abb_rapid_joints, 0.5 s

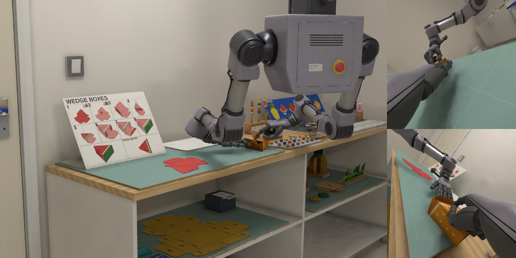R joints 19 3 88 60 -83 -66, 542 -111 837, 13 38 -91, 29 87 40, 0, tips 33 78 95, 26 109 122, 5 40 64, -11 37 59, -27 36 54. L joints 23 -1 74 58 -91 -84, 518 78 786, 5 -37 -93, -3 93 -38, 29, tips 56 -104 74, 30 -143 97, 5 -153 102, -20 -144 98, -44 -122 85. Torso joints 453. Base. Camera -1569 935 1297, 94 -31 -17, -31 -95 0
T_ROB_R: MoveAbsJ [18.8,3.2,88.3,59.7,-82.9,-66.0], vmax, fine, tool0;
T_ROB_R: g_MoveTo 0.0;
T_ROB_R: Set_thumb [33.0,77.9,94.7];
T_ROB_R: Set_index [26.3,108.8,121.7];
T_ROB_R: Set_middle [5.0,40.4,64.1];
T_ROB_R: Set_ring [-11.2,37.0,59.0];
T_ROB_R: Set_little [-26.8,36.0,54.5];
T_ROB_L: MoveAbsJ [23.1,-0.7,74.3,58.2,-90.5,-83.8], vmax, fine, tool0;
T_ROB_L: g_MoveTo 29.0;
T_ROB_L: Set_thumb [55.7,-103.7,74.2];
T_ROB_L: Set_index [30.3,-142.7,96.7];
T_ROB_L: Set_middle [5.0,-152.6,102.5];
T_ROB_L: Set_ring [-20.1,-144.5,97.9];
T_ROB_L: Set_little [-44.3,-122.4,85.4];
Set_torso [453.4];
Set_base [0.0,0.0,0.0];

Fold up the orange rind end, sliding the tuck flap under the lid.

T_ROB_R: MoveAbsJ [18.9,1.7,87.7,56.2,-83.1,-66.0], vmax, fine, tool0;
T_ROB_R: Set_thumb [33.0,77.6,94.9];
T_ROB_R: Set_index [25.1,99.9,124.8];
T_ROB_R: Set_middle [5.0,40.3,64.8];
T_ROB_R: Set_ring [-11.0,37.1,58.9];
T_ROB_R: Set_little [-26.7,35.8,54.6];
T_ROB_L: MoveAbsJ [14.5,-0.9,88.9,56.1,-79.8,-90.9], vmax, fine, tool0;
T_ROB_L: g_MoveTo 29.7;
T_ROB_L: Set_index [30.1,-142.7,97.2];
T_ROB_L: Set_middle [5.0,-153.4,101.6];
T_ROB_L: Set_ring [-20.1,-145.0,97.0];
T_ROB_L: Set_little [-44.4,-122.4,85.4];
Set_base [0.1,-0.1,0.0];
